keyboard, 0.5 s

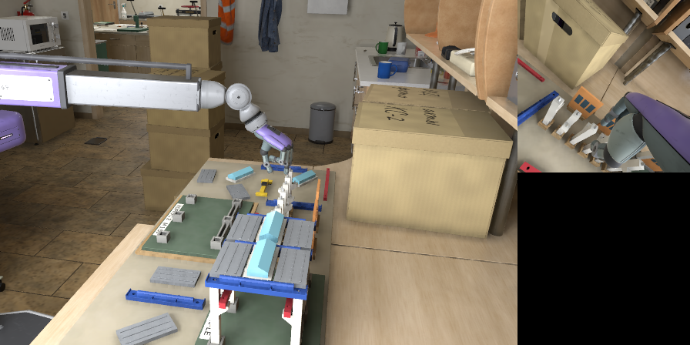R 64 469 1157, -1 100 0, 98 0 -18, 13, tips 15 25 122, 15 70 123, 6 36 87, -8 31 78, -18 32 71. Base. Camera 673, 1 38 92, 100 -2 0

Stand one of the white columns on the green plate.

> a2 r2 w1 x1 B 19 0 0.0
